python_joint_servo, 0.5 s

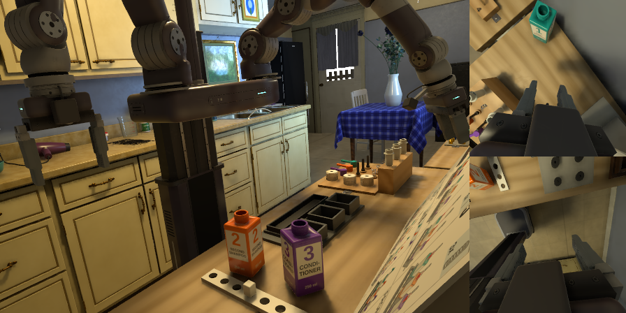R joints 71 20 19 123 0 19 -71, 161 -471 240, 0 1 -100, 0 -100 -1, 94. L joints 7 56 13 78 -32 19 63, 586 297 157, 26 21 -94, 65 -76 1, 43. Torso joints 875. Base. Camera 715 -634 347, -69 69 -23, 72 68 -11
right.servo_j([1.232, 0.350, 0.327, 2.140, 0.008, 0.330, -1.238])
right.gripper.move(0.094)
left.servo_j([0.130, 0.973, 0.221, 1.361, -0.565, 0.337, 1.094])
left.gripper.move(0.043)
torso.move(0.875)
base.move(0.000, 0.000, 0.000)

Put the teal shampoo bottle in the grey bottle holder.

right.servo_j([1.231, 0.350, 0.327, 2.140, 0.006, 0.329, -1.236])
left.servo_j([0.319, 1.283, -0.008, 1.025, -0.146, 0.381, 0.262])
